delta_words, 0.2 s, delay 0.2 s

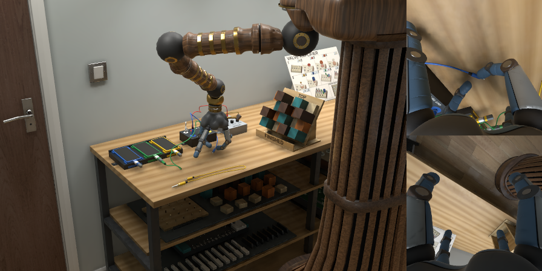R 884 655 2240, 0 100 0, -93 0 -38, 195, tips 0 -110 179, 109 0 179, 0 109 179, -109 0 179. L 41 922 2008, -3 100 -4, 84 0 -55, 25, tips 0 22 163, 143 0 160, 0 -22 163, -146 0 157. Base. Camera 938, 0 39 92, 100 1 0

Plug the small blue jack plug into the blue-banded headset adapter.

R right 0t500500500i500500500m500500500r500500500 L down 15 tipaway 0 close 1t500500500i504500496m501500500r499500500 B500500500
